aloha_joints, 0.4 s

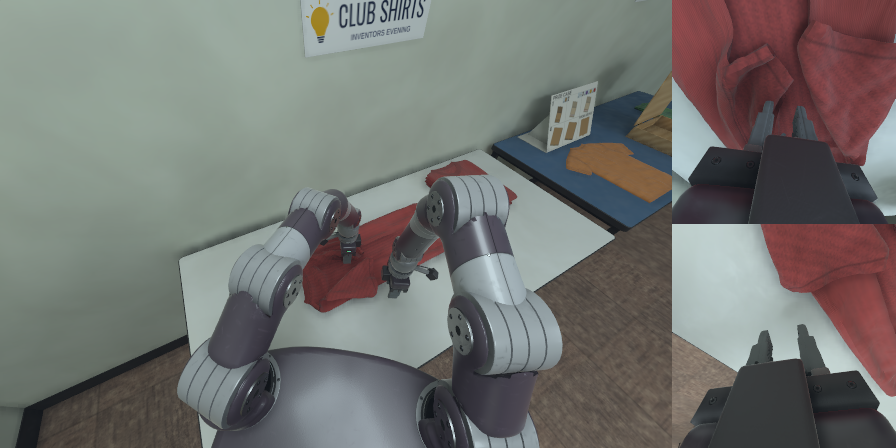R joints -13 33 26 107 1 14 -83, 395 -114 102, 0 0 -100, 100 9 1, 36. L joints -17 59 20 65 0 36 -60, 526 47 49, 0 0 -100, -98 -22 0, 29. Torso joints 731. Base. Camera 20 11 843, 64 10 -77, 15 -99 0
[-0.295, 1.030, 0.348, 1.137, 0.000, 0.627, -1.053, 0.31, -0.221, 0.574, 0.450, 1.868, 0.011, 0.241, -1.454, 0.39, 0.731, 0.000, 0.000, 0.000]

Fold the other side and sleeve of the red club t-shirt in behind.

[-0.290, 1.050, 0.350, 1.125, -0.001, 0.615, -1.058, 0.31, -0.294, 0.639, 0.466, 1.812, 0.011, 0.213, -1.673, 0.35, 0.731, 0.000, 0.000, 0.000]
